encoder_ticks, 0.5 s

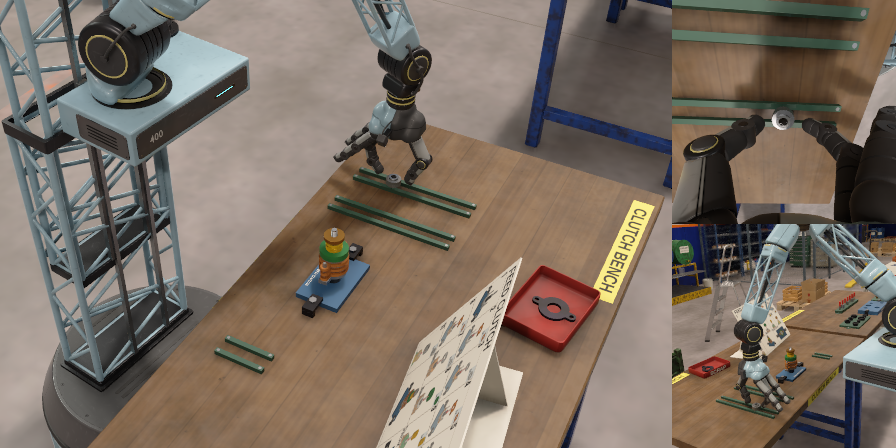R joints -14 41 28 121 -40 28 -115, 490 329 46, -2 0 -100, -99 -12 2, 51, tips 0 -39 176, 30 121 160, 0 35 178, -30 125 157. Torso joints 607. Base. Camera 1298 -1072 1256, -43 63 -65, 82 58 1
1890,2517,2365,3426,1597,2366,743,51,0,-39,176,30,121,160,0,35,178,-30,125,157,607,0,0,2048

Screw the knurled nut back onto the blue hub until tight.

1873,2536,2343,3425,1577,2344,760,33,0,-29,176,30,124,157,0,26,178,-30,124,157,607,0,0,2048
